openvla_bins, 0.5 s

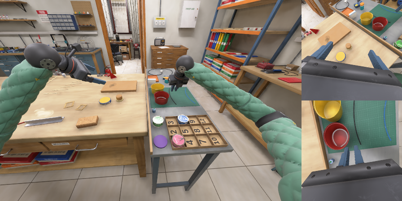R 159 -77 688, -6 50 86, 99 -7 11, 16. L -285 -134 537, 39 6 92, 66 68 -33, 110. Camera 491, 0 -80 -60

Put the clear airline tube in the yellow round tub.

60 134 146 107 147 138 38 127 128 128 128 128 128 255
